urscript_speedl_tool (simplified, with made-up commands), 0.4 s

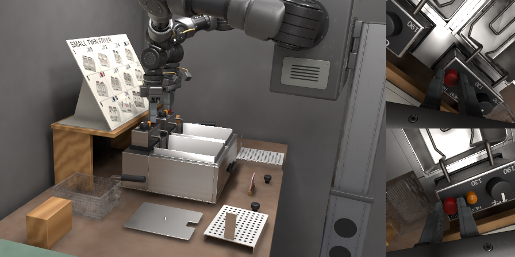R -72 377 1521, 0 100 0, -42 0 -91, 20. L -119 378 1353, 0 100 0, 26 0 -97, 20. Base. Camera 1378, 2 29 96, 100 -6 0

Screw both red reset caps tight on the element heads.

right: speedl(in_tool([0.000, 0.000, 0.000, 0.00, 0.00, 0.00]), a=5)
right: rq_move(173)
left: speedl(in_tool([0.000, 0.000, 0.001, 0.00, 0.00, 0.01]), a=5)
left: rq_move(174)
set_base([0.000, 0.000, 0.000])
